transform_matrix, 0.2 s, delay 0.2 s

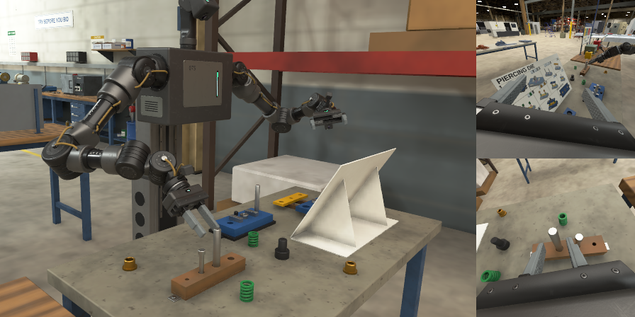R 551 -434 122, 79 2 -62, 2 -100 0, 41. L 512 308 326, 51 -85 -16, -85 -47 -22, 110. Camera 1187 -1156 506, -59 78 -21, 79 61 4
right matrix: 0.617 0.024 0.787 0.551 0.018 -1.000 0.017 -0.434 0.787 0.004 -0.617 0.122; gripper: 0.041
left matrix: -0.113 -0.854 0.507 0.512 -0.245 -0.470 -0.848 0.308 0.963 -0.220 -0.156 0.326; gripper: 0.110

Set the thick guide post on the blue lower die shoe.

right matrix: 0.608 0.023 0.794 0.582 0.011 -1.000 0.021 -0.433 0.794 -0.005 -0.608 0.100; gripper: 0.029
left matrix: -0.112 -0.854 0.509 0.512 -0.246 -0.472 -0.847 0.308 0.963 -0.220 -0.157 0.326
